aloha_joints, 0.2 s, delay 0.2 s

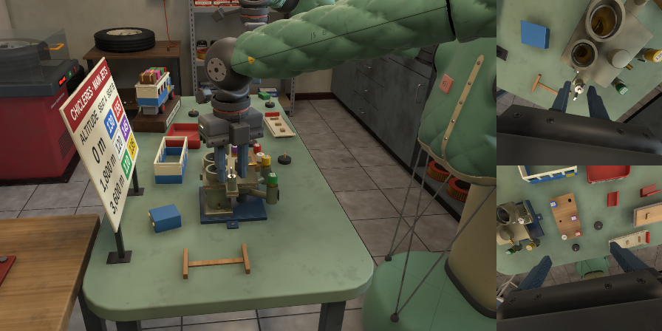R joints 106 25 -87 99 -74 97 -105, 728 33 238, 0 0 -100, 0 -100 0, 110. L joints -48 137 40 98 118 -70 -33, 805 339 123, 0 0 -100, -94 -35 0, 32. Torso joints 507. Base. Camera 854 1016 496, -11 -88 -46, -99 11 1
[-0.832, 2.389, 0.699, 1.716, 2.057, -1.224, -0.568, 0.29, 1.857, 0.437, -1.521, 1.727, -1.294, 1.694, -1.829, 1.00, 0.507, 0.000, 0.000, 0.000]

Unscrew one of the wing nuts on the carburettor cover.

[-0.833, 2.389, 0.700, 1.715, 2.059, -1.224, -0.568, 0.03, 1.857, 0.437, -1.521, 1.726, -1.294, 1.694, -1.829, 1.00, 0.507, 0.000, 0.000, 0.000]
